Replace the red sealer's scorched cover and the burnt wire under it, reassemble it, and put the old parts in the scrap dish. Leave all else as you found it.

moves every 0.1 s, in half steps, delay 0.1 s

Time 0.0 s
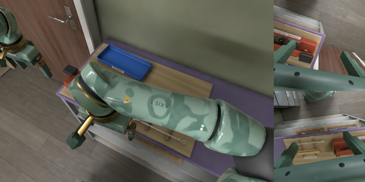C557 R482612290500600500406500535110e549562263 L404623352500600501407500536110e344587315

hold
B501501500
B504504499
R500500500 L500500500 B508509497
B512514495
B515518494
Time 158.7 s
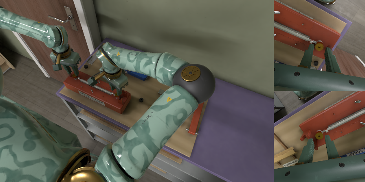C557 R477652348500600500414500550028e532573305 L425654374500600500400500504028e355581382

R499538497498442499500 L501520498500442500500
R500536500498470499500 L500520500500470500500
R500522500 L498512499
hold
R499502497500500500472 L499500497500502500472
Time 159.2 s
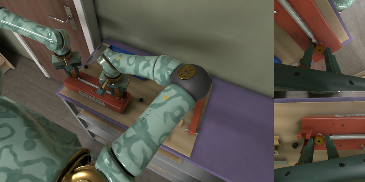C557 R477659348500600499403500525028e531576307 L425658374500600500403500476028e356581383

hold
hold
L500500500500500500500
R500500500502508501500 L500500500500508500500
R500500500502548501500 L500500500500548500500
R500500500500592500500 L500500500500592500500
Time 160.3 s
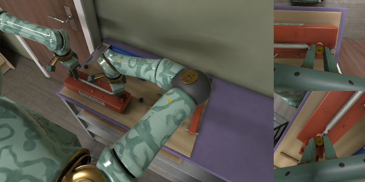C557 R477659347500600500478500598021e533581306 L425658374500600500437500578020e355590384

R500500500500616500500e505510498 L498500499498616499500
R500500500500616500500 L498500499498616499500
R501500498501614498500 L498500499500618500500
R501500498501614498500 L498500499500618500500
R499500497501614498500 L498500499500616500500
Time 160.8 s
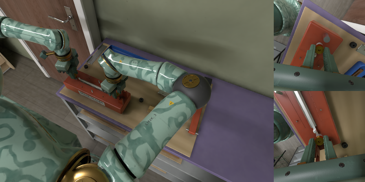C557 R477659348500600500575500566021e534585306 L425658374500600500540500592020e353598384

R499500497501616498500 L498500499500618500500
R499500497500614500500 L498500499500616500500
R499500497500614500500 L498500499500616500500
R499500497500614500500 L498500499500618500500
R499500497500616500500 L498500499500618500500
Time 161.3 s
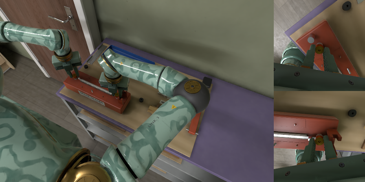C557 R477659348500600500594500465021e536592305 L426658374500600500600500506020e353605383

R499500497500616500500 L498500499500618500500e502536496
R499500497500614500500 L498500499500616500500
R499500497500614500500 L498500499500616500500
R499500497501614498500 L498500499500618500500
R499500497501614498500 L498500499498618499500
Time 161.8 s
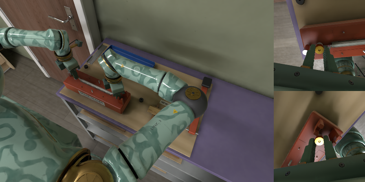C557 R478659348500600500513500401021e536599305 L426658374500600500551501414020e354614382

R497500497500614500500 L499500497498616499500
R496500498500608500500 L499500497500608500500
R498500499500568500500 L499500497500568500500
L499500497498526499500
hold
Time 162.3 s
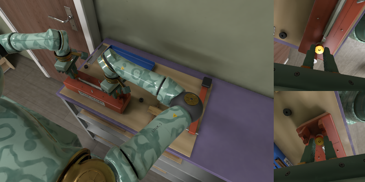C557 R478659348501600500435500424021e536605305 L425658374500600501469501405020e355619381

L499500497500500500500
hold
hold
R498500499500500500510 L499500497500498500510
R498500499500500500507 L499500497500498500507
hold
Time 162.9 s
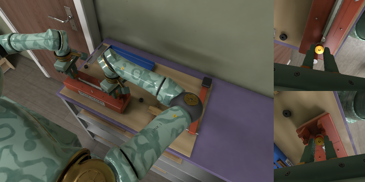C557 R477659348501600500435500424028e536605305 L425658374500600501468501405028e355619381

hold
R499494497500496500500 L500496500500498500500
R499470497499480502500 L500482500500482500500
R500448500499460502500 L500470500500458500500
R500460500502426501500 L500476500500424500500e499468508
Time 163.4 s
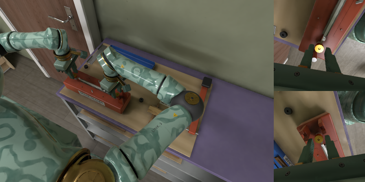C557 R477653348500600499448499415028e536600305 L425655374500600501483501401027e355615382

R500484500500398500500 L500492500500396500500
R500498500500386500500 L501498498500384500500
R500498500499384502500 L500498500500380500500
R501498498499384502500 L498498499500380500500
R500498500500384500500 L499498497502382501500
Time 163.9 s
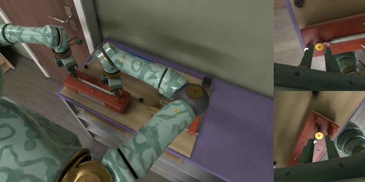C557 R477651347500600500546500411028e536592305 L425654374500600500577500437027e353606383

R498500499500384500500 L501498498502382501500
R498500499500384500500 L500500500500380500500
R500498500500384500500 L500500500500382500500
R500498500499382502500 L500498500500382500500
R500498500499382502500 L501498498500380500500
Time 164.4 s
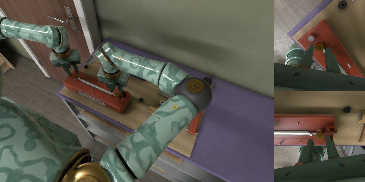C557 R477651348500600500600500500028e535585305 L425654374500600500591500542027e353597384

R499498497500384500500 L499498497500380500500
R499498497500384500500 L498498499500382500500
R500500500499384502500 L500498500499382502500
R500500500499384502500 L500498500499380502500
R500498500500384500500 L500498500502380501500
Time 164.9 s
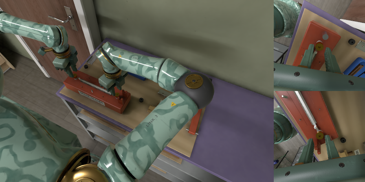C557 R477652348500600500546500589028e534580305 L425654374500600499502501600027e354589384

R498498499500382500500 L501498498502382501500
R498498499500384500500 L501498498500382500500e503476497
R501498498499384502500 L500500500500382500500
R501500498499384502500 L498500499500382500500
R500500500500384500500 L501498498500382500500
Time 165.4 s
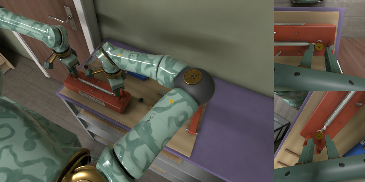C557 R477651347499600500442500582028e533576304 L425654374500600500411500546027e355581383

R500502500500388500500 L501500498500386500500
R500520500500412500500 L498510499500412500500
R501538498500442500500 L498520499500442500500
R499536497500472500500 L500520500500470500500
R498522499500490500500 L500512500
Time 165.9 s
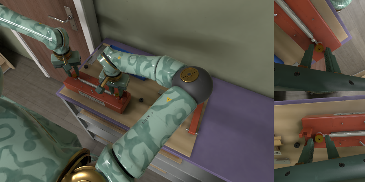C557 R477658347500600500403500526028e532578306 L426657374500600500403500477027e358577382

L499506497
R501502498500502500472 L499502497500502500473
hold
R498500499500500500500 L500498500
hold
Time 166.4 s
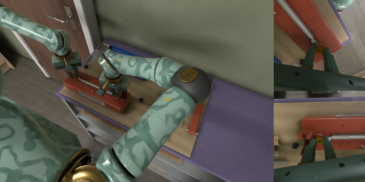C557 R477659347500600500403500525020e532578306 L425658374500600500403500477021e358578382

R498500499500508500500 L500498500500508500500
R498500499500548500500 L500498500500548500500
R498500499500590500500 L500498500500592500500
R498500499500610500500 L500498500501612498500
R498500499500616500500 L500498500501618498500
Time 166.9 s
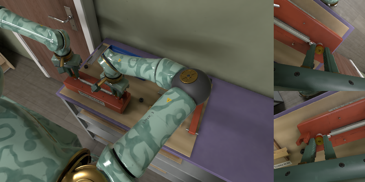C557 R477659347500600500431500572020e533580306 L425658374500600500406500533021e356582383

R498500499500616500500 L500498500500618500500
R498500499501616498500 L500498500500616500500
R498500499501614498500 L500498500498616499500
R498500499502616501500 L500498500498618499500
R498500499502616501500 L500498500501616498500
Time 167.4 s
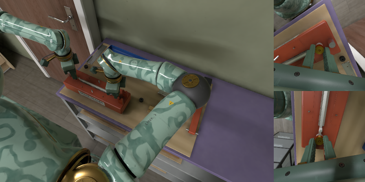C557 R477659348500600500532500595020e534585306 L425658374499600499487501599021e355590384

R498500499502614501500 L500498500501616498500
R498500499500614500500 L500498500500618500500
R498500499500616500500 L500498500500618500500
R499500497501616498500 L498498499498618499500
R499500497501614498500 L498498499498616499500
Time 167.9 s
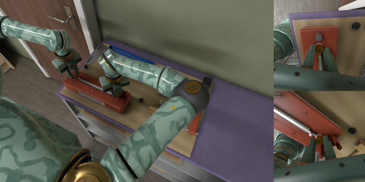C557 R477659348500600500599500517020e536591306 L425658374499600500582501557021e354597384

R499500497500614500500 L498498499501616498500
R499500497500614500500 L498498499501616498500
R499500497501616498500 L498498499500618500500
R499500497501616498500 L498498499500618500500
R499500497500614500500 L498498499500616500500
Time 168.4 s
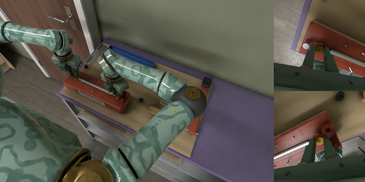C557 R477659348500600500562500421020e536598305 L426658374500600500588500453021e354605384

R499500497500614500500 L498498499500616500500e500536496
R499500497500614500500 L498498499500616500500
R499500497500616500500 L498498499498618499500
R499500497501614498500 L498498499498618499500
R499500497501606498500 L498500499500610500500
